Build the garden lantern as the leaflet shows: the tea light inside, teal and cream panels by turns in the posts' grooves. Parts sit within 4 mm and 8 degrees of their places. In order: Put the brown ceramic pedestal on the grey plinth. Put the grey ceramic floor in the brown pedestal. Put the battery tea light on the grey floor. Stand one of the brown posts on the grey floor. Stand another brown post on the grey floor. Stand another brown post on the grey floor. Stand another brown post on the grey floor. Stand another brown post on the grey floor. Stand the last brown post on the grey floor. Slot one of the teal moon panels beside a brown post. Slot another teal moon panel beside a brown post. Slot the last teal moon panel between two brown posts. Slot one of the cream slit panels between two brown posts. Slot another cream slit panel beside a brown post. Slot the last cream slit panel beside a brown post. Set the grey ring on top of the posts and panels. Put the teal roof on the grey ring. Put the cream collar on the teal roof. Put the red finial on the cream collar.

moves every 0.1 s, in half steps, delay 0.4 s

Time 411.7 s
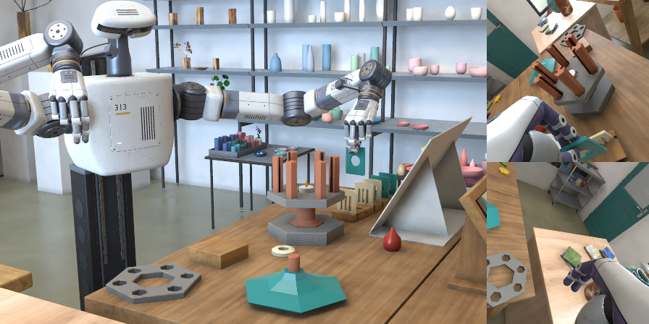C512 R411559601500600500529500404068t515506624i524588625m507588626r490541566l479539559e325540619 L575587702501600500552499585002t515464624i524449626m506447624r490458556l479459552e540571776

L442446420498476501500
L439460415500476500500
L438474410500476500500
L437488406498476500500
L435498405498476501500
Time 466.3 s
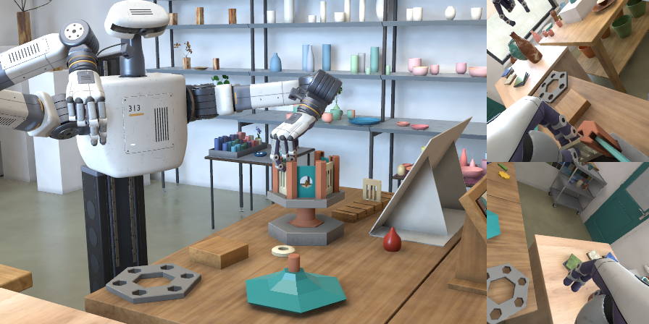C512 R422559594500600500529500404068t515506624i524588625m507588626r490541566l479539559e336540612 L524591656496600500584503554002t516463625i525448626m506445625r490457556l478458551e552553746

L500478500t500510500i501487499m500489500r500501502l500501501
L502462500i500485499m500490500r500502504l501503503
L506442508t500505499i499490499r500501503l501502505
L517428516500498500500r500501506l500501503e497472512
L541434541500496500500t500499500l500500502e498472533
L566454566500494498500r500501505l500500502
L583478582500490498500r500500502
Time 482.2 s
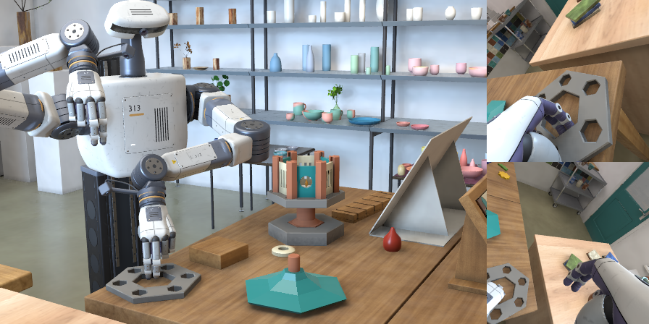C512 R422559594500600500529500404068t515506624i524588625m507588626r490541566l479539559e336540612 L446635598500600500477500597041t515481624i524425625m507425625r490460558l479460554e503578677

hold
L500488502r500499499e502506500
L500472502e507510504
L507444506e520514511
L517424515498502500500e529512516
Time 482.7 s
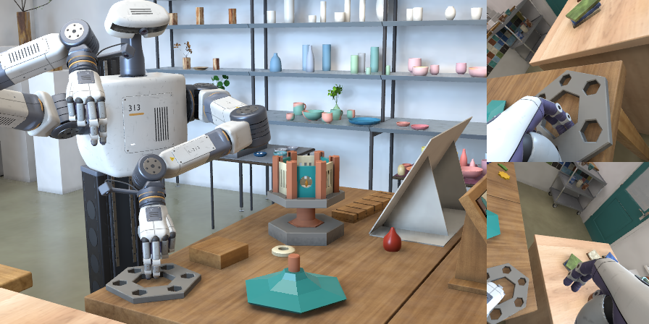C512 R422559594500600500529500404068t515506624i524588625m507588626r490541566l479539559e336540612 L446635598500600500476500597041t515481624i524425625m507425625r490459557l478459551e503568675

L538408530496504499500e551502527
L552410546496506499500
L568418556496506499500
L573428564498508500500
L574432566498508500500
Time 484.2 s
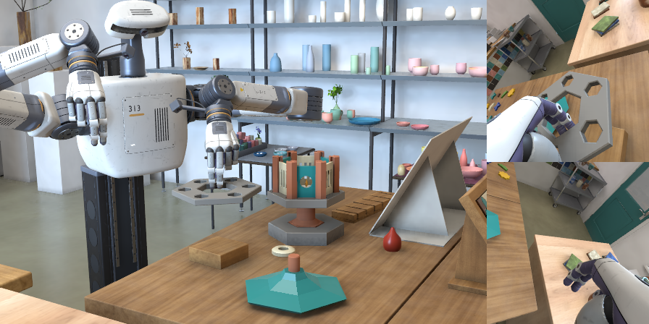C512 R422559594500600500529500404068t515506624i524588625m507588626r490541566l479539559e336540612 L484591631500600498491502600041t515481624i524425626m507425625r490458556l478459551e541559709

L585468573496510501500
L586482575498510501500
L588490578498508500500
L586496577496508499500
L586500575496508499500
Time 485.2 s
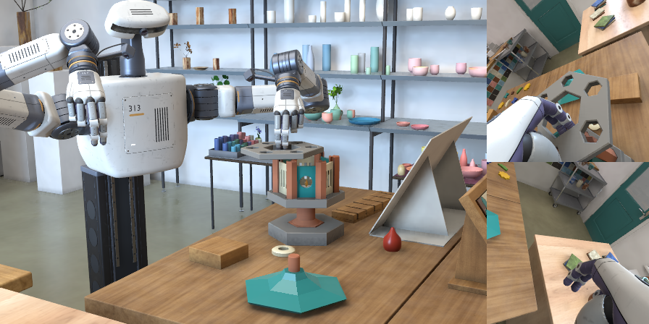C512 R422559594500600501529500404068t515506624i524588625m507588626r490541566l479539559e336540612 L525578667500600495506505600041t515481624i524425626m507425625r490458556l478459551e552559764

L523504522
L512500511
L505496503496500499500
L500496500
L498496500
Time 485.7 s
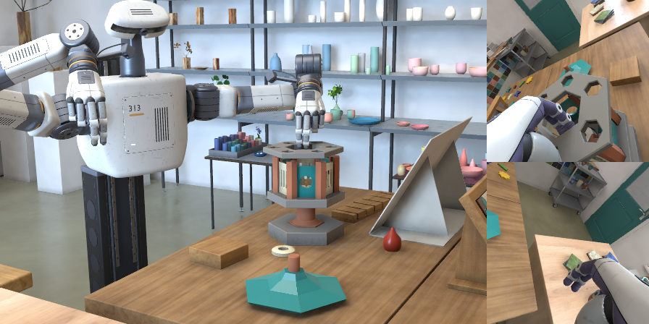C512 R422559594500600500529500404068t515506624i524588625m507588626r490541566l479539559e336540612 L538580678499600495508505600041t515481624i524425626m507425625r490457556l478459551e548561780

hold
hold
hold
L498496500
hold
hold
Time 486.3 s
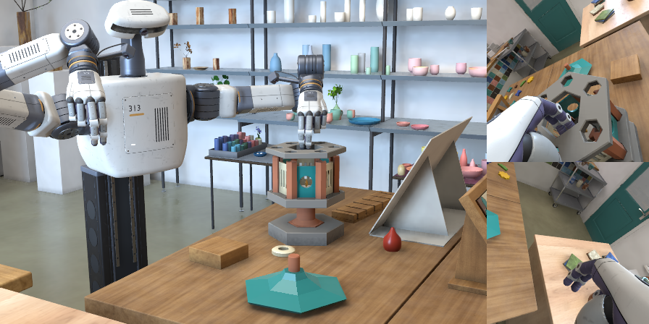C512 R422559594500600500529500404068t515506624i524588625m507588626r490541566l479539559e336540612 L539581679500600494508506600041t516481624i524425626m507424626r490457556l478459551e547561782

hold
L500496502498500501500
L499500504501500504500
L501504504502500507500
L500508502
L500508500
L500508500
L500508500
L500510500
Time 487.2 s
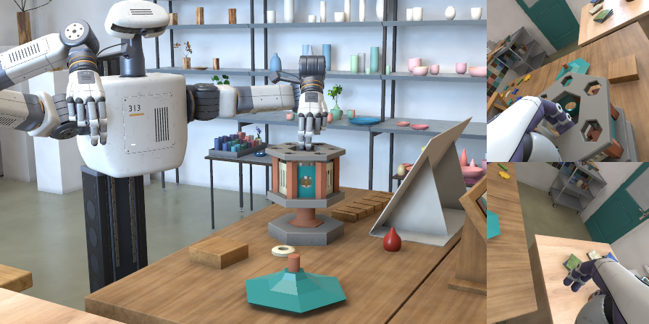C512 R422559594500600500529500404068t515506624i524588625m507588626r490541566l479539559e336540612 L539581679497600496508504600041t516481624i524425626m507424626r490457556l478459551e547561782

L500510500
L498510500
L498506500
hold
hold
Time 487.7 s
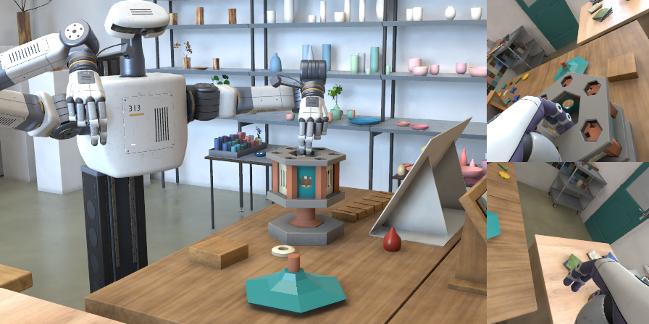C512 R422559594500600500529500404068t515506624i524588625m507588626r490541566l479539559e336540612 L539585679497600497508504600041t516481624i524424626m507424626r490457556l478459551e547562783

hold
L500502500500500500500t503477494i498513497m499512496
L500500500t499500500i500501500m500501500
L500498500t500502500i500498500m500498500
L500492500t500504500i500496500m500496500
L500480502t500510500i500491500m500490500r500501502l500501501e502490500
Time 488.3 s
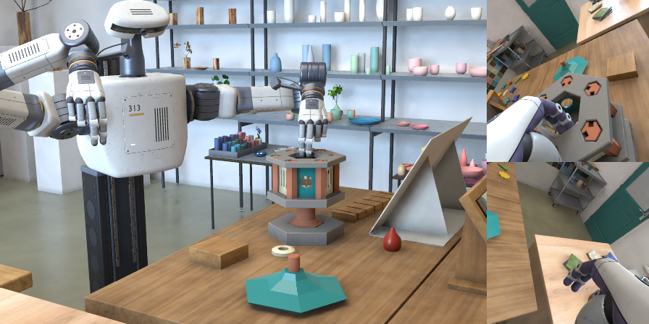C512 R422559594500600500529500404068t515506624i524588625m507588626r490541566l479539559e336540612 L539586679497600496508504600041t516481624i524424626m507424625r490457556l478459551e547562783

L501466504t500509500r500502504l501502505e502488499
L505448514500500498500t500504500i500497500m499497500r500501503l500501504e498486500
L508436527503500497500t500499500m499502499r500501506l500501503e500486502
L512428536505500497500i500502499l500501504e497480503
L513432540505500497500r500501505l501501504e499486506
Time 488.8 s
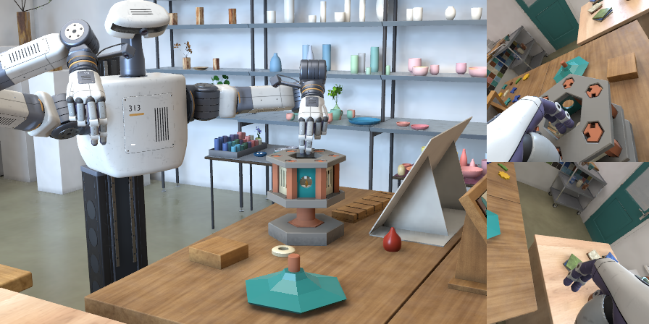C512 R422559594500600500529500404068t515506624i524588625m507588626r490541566l479539559e336540612 L539583679497600496508504600056t515489624i524417626m507417626r490458557l478459551e547562783

L511442538i500501500r500500502l501500504e497488505
L511452532502500499500r500500502
L509466523502500499500
L504476516
L502488509
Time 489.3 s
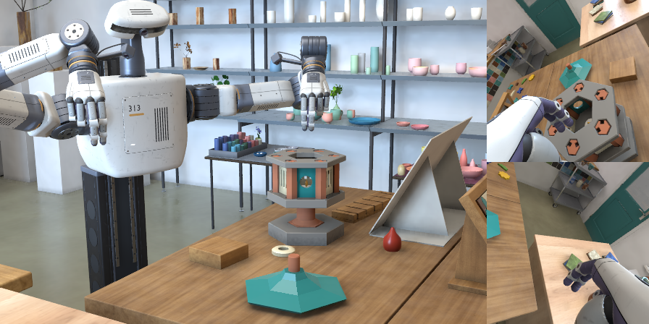C512 R422559594500600500529500404068t515506624i524588625m507588626r490541566l479539559e336540612 L541567687499600499508501600058t516490624i524417625m506417625r490460565l479461558e547558783

L501494502
hold
hold
hold
hold
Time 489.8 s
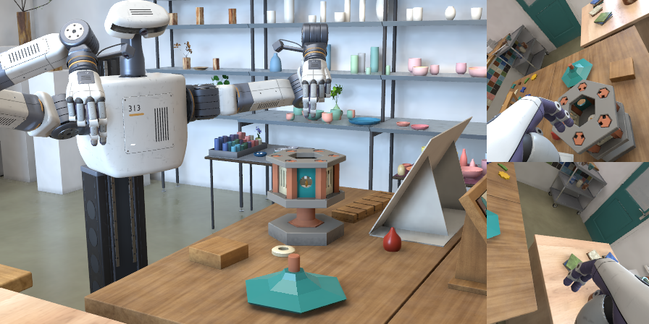C512 R422559594500600500529500404068t515506624i524588625m507588626r490541566l479539559e336540612 L543561691500600500508500600057t516490624i524417626m506417625r490459566l479461560e546556784

hold
B500500505
B500500515
B500500526
B500500537
B500500546
B501500555
B501501563
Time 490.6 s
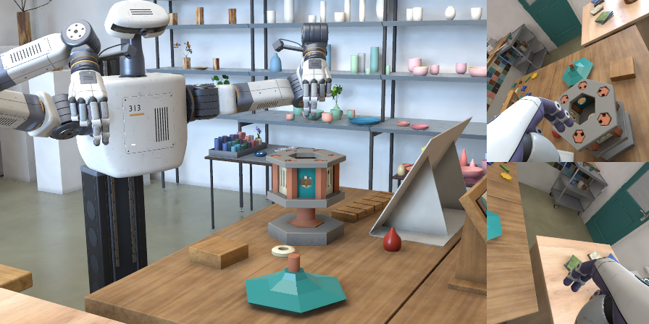C512 R424559594500600500531500405068t515506624i524588625m507588626r490541566l479539559e338540611 L543561693500600500506500600057t516490624i524417626m506417625r490459566l479461560e546556786

B501501570
B500500575
B500500579
B500500580
B501500581
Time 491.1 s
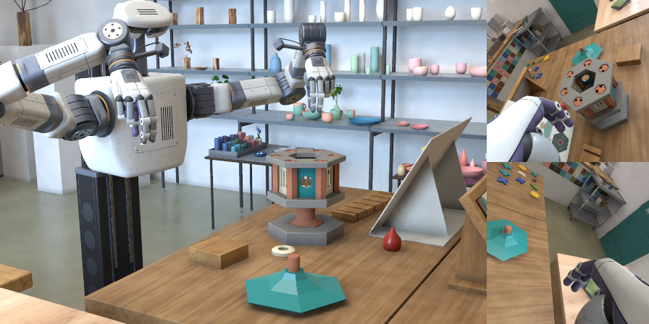C512 R448559598500600501547501412068t515506624i524588625m507588626r490541566l479539559e361540600 L548561717500600500488500599057t516490624i524417626m506417625r490459566l479461560e534556809

B501500582
B501500579
B501500576
B500500570
B500500565
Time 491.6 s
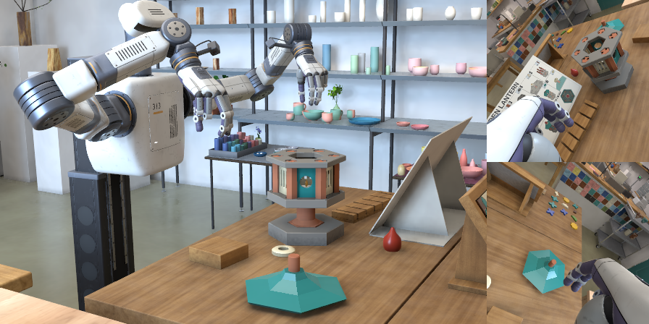C512 R485559614500600500571501429068t515506624i524588625m507588626r490541566l479539559e401540590 L547561757500600500460500592057t516490624i524417626m506417625r490459566l479461560e507556840

B500500558
B501499548
B500499538
B500500528
B500501519
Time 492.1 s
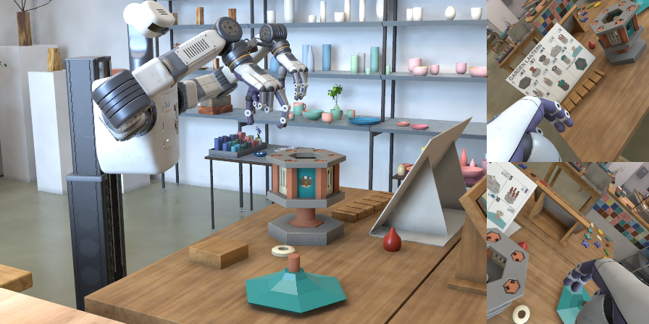C512 R514559637499600500587501451068t515506624i524588625m507588626r490541566l479539559e440540592 L535561791500600500437500578057t516490624i524417626m506417625r490459566l479461560e474556861

hold
hold
hold
hold
hold
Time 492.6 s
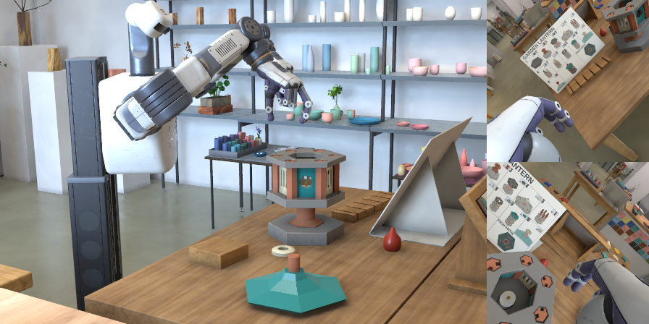C512 R526559651500600500593500463068t515506624i524588625m507588626r490541566l479539559e458540596 L526561807500600500427500569057t516490624i524417626m506417625r490459566l479461560e457556868

hold
hold
hold
hold
Rt500498501i499503501m499495499
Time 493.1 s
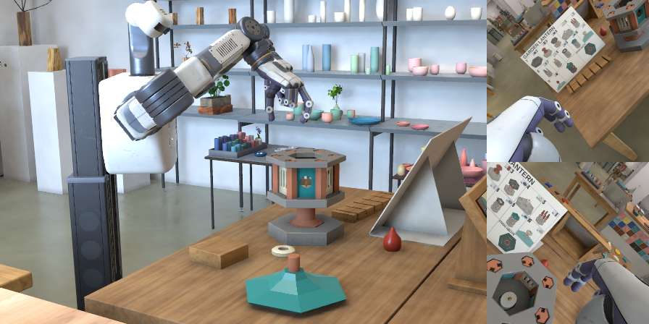C512 R526559651500600500593500463068t515506624i524588625m507588626r490541566l479539559e458540596 L526561807500600500427500569057t516490624i524417626m506417625r490459566l479461560e456556868

Rt500492501i496508501m498480490
Rt500487500i493513500m499461470
Rt500486498i493513498m501463455
Rt500490498m502478461
hold
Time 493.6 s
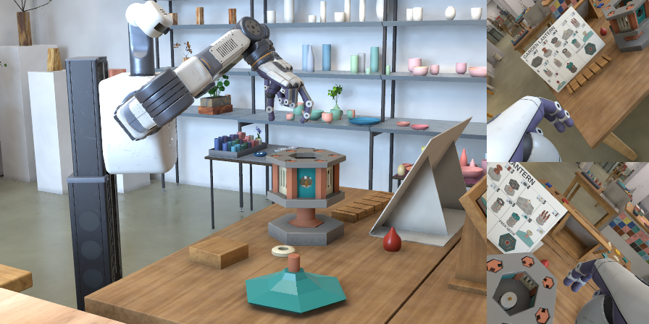C512 R526559651500600500593500463068t515505624i524589625m506587625r490541566l479539559e458540596 L526561807500600500427500569057t516490624i524417626m506417625r490459566l479461560e456556868

hold
Rm500500498
R500502498t500505501i499495501
R499508487t500511501i499488501
R499516473500502500500t500514501i499488501
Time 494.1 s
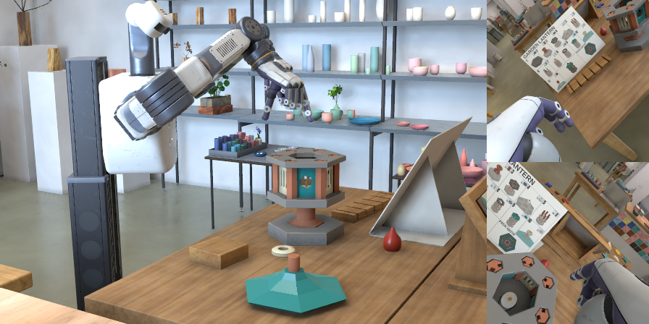C512 R526559652500600500593500463071t515488623i516605624m506543576r490541566l479539559e458540596 L526561807500600500427500569057t516490624i524417626m506417625r490459566l479461560e456556868

R497528454500504500500t500513500i500492499
R498540435500506500500t500512500i500491499
R498550417500510500500t500513500i500490500
R497556406500514500500t500502500i500498500
R498560401500516500500t501513499i501489500m500500498r500500499l500500499
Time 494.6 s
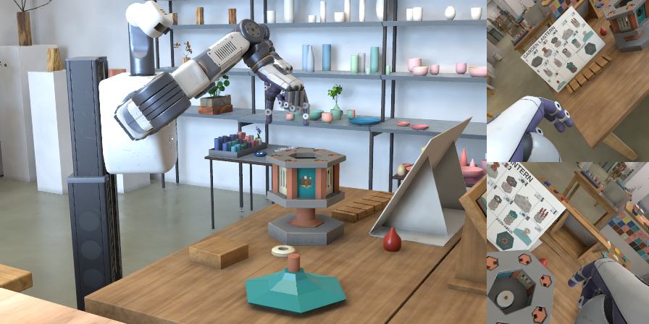C512 R526561648500600500593500462052t515500624i515592626m506543575r490541566l479539559e456542595 L526561807500600500427500569057t516490624i524417626m506417625r490459566l479461560e456556868

R496562400500518500500t500503500i500495500m500500499r500500501l500501500
R496560400498518500500t500503500m500500501
R496560400498518500500t501509499i501489498m499500500r499500500
R498560401498518500500t502524495i503475494m500500497r500500497l500500497
R498560403500518498500t500499500i500502500m500501500r500499500l500499500
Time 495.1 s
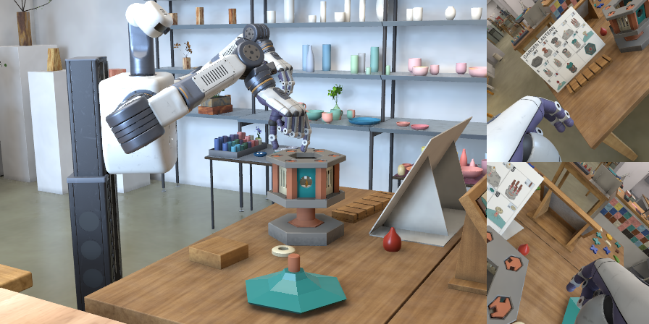C512 R525574627499600501588501453032t515515624i515580625m506544574r490540565l479539559e443553590 L526561807500600500427500569057t516490624i524417626m506417625r490459566l479461560e456556868

R498560401500518498500m500500501r500500501
R496560400498518500500m500500502l500500502
R496560402498518500500e475518502 Le500500502
R497560404498518500500
R498556411500516500500
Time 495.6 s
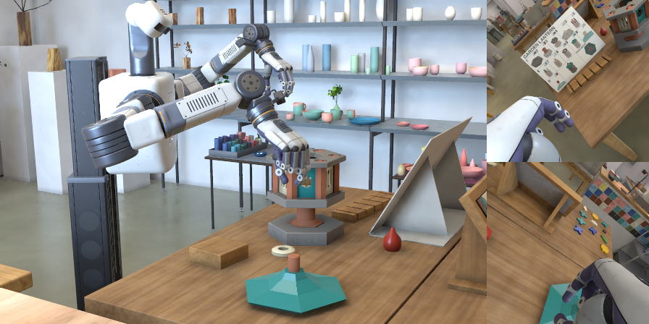C512 R524589602500600501580501440014t516526623i516567624m506544573r490540565l479539558e430561589 L526561807500600500427500569057t516490624i524417626m506417625r490459566l479461560e456556868

R498550419500512500500
R497542429498508500500
R498534442499506498500
R498526458
R497518470500502500500
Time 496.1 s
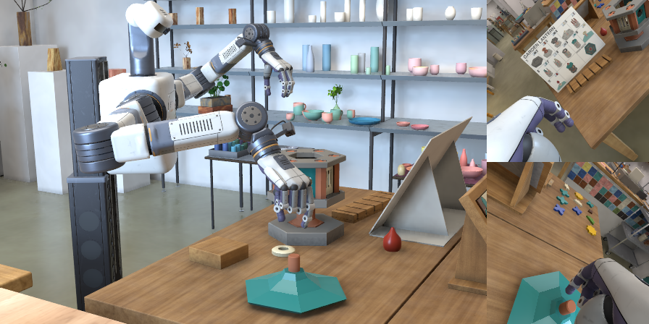C512 R524604578499600501570501429030t515516624i515577625m506544574r490540566l479539560e424565589 L526561807500600500427500569057t516490624i524417626m506417625r490459566l479461560e456556868

R500510484
hold
hold
hold
R498510501t500505500i500496500
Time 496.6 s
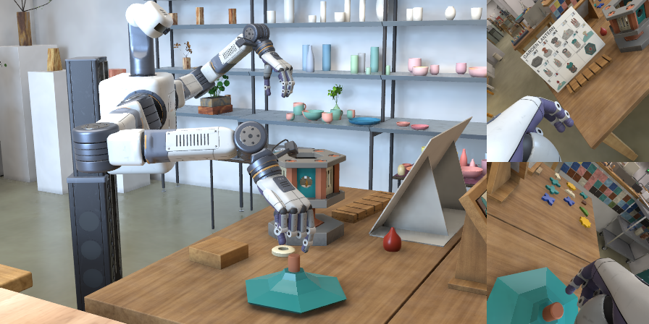C512 R523611567500600500568500426030t515516624i515577625m506544574r490540566l479539560e423565589 L526561807500600500427500569057t516490624i524417626m506417625r490459566l479461560e456556868

R498520501
R500530502t500505500i500496500
R500530500t500504500i500496500
R500528500t500504500i500496500
R500524500i500496500
R500518500t500503500i500496500
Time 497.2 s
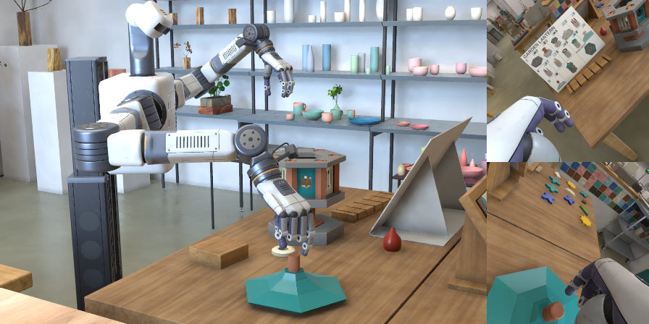C512 R523613566500600500568500426025t515519624i515575625m506544574r490540566l479539560e423565589 L526561807500600500427500569057t516490624i524417626m506417625r490459566l479461560e456556868

R500512500t500504500i500496500
Ri500496500
Rt500504500i500496500
Rt500504500i500496500
Rt500504500i500498500
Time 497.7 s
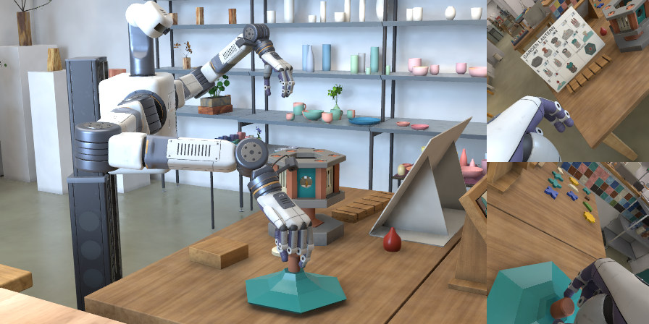C512 R523619566500600500568500426017t515524624i515569625m506544574r490540566l479539560e423564589 L526561807500600500427500569057t516490624i524417626m506417625r490459566l479461560e456556868

Rt499500500
Rt501516495i502483495m500500499r500500498l500500499
Rt503532486i505468485m500500497r500500497l501500497
Rt505542478i508459476
Rm500500497r500500497l501501497
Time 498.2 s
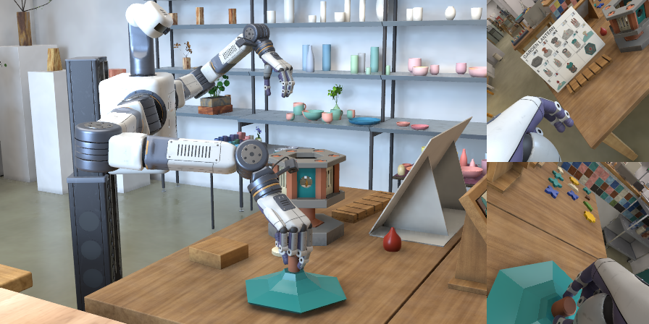C512 R523620566500600500568500426010t515530624i516565626m506544574r490540566l478539560e423564589 L526561807500600500427500569057t516490624i524417626m506417625r490459566l479461560e456556868

Rt505541478i507460477m500500497r500500497
Rt504535483i506465482m500500497l500500498
Rt504527489i505471488m500500497r500500497l500500498
Rt502520493i503479492m500500497l500500498
Rt502519493i503480493m500500497r500501497l500501498
Rt502520493i504479492m500500497r500501497l500501498
hold
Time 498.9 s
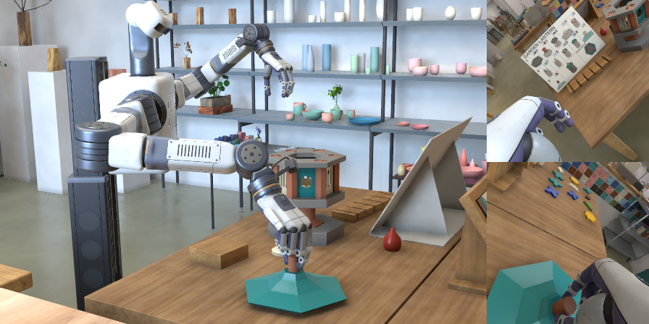C512 R523620567500600500568500426007t515532624i516564625m506544569r490540561l479540555e423564589 L526561807500600500427500569057t516490624i524417626m506417625r490459566l479461560e456556868

Rt502523492i504477491m500501498r500501498l500501498
Ri503476490m500501498
Rt503524491r499501499
Ri505475490r499502499
Rt503526490
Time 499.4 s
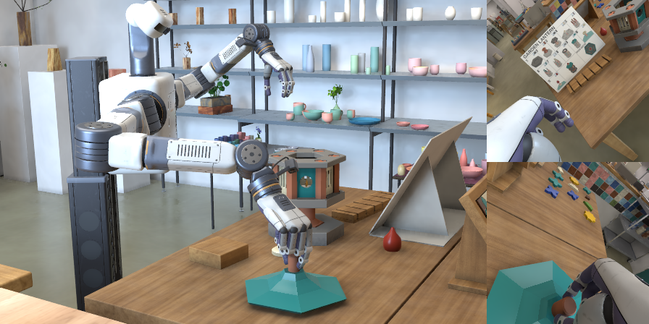C512 R523620566500600500568500426008t515531624i516564625m506544564r490541557l478541552e423564589 L526561807500600500427500569057t516490624i524417626m506417625r490459566l479461560e456556868

Ri504474489
Rt503531487i496472486
Rt506534484i497469484
R497500497500502500500t511540479i504464479
Rt513542477i506463478
hold
